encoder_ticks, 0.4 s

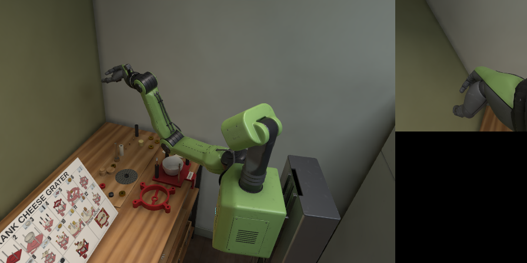R joints 65 37 98 -90 84, 632 -469 1351, 93 -1 -37, 6 -98 17, 22, tips 15 21 124, 15 72 125, 7 44 74, -10 40 66. Torso joints 674. Base. Camera 190 594 1849, 3 -83 -56, -99 -10 9
2788,2470,3167,1029,2999,22,15,21,124,15,72,125,7,44,74,-10,40,66,674,0,0,2048

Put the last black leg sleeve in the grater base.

2755,2499,3019,1112,3015,22,15,21,124,15,71,125,6,43,74,-10,40,65,674,0,0,2048
